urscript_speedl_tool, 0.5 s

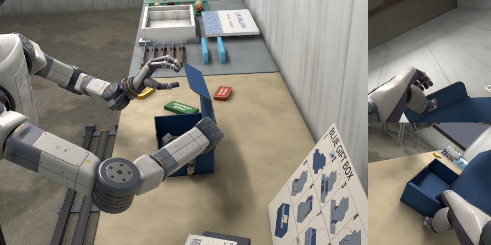R -19 825 1217, -11 99 4, -15 -5 99, 10, tips 17 36 123, 23 61 125, 5 60 124, -12 60 120, -26 59 109. L -51 568 1341, 96 9 -25, -10 100 -1, 34, tips 15 -23 124, 21 -71 125, 4 -72 125, -13 -72 122, -27 -74 109. Base. Camera 843, -2 48 88, 100 4 0

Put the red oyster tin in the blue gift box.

speedl(in_tool([0.000, 0.000, -0.001, 0.00, 0.00, 0.00]), a=5) # right
rq_move(188) # right
set_thumb([-0.004, -0.021, 0.002]) # right
set_index([-0.003, 0.017, 0.002]) # right
set_middle([-0.002, 0.015, 0.004]) # right
set_ring([0.000, 0.019, 0.004]) # right
set_little([-0.003, 0.023, 0.000]) # right
speedl(in_tool([0.000, 0.000, 0.000, 0.00, 0.00, 0.00]), a=5) # left
rq_move(165) # left
set_thumb([0.000, 0.000, 0.000]) # left
set_index([0.000, 0.000, 0.000]) # left
set_middle([0.000, 0.000, 0.000]) # left
set_ring([0.000, 0.000, 0.000]) # left
set_little([0.000, 0.000, 0.000]) # left
set_base([0.000, 0.000, 0.000])
